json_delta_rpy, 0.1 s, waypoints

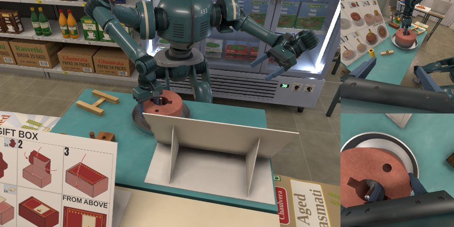R 479 -272 68, -1 0 -100, 42 -91 -1, 59. L 505 181 213, 2 -85 -52, -100 0 -4, 110. Base. Camera 1326 -375 722, -77 17 -62, 22 98 0

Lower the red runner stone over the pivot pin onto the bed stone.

{"right": {"position": {"x": -1.0, "y": 1.0, "z": 3.3}, "rotation": {"roll": 1.1, "pitch": 0.6, "yaw": -0.2}, "grip": 0.40}, "left": {"position": {"x": -0.2, "y": 0.2, "z": 1.4}}, "base": {"forward": 0.1, "left": 0.2, "turn_left": 0.0}}
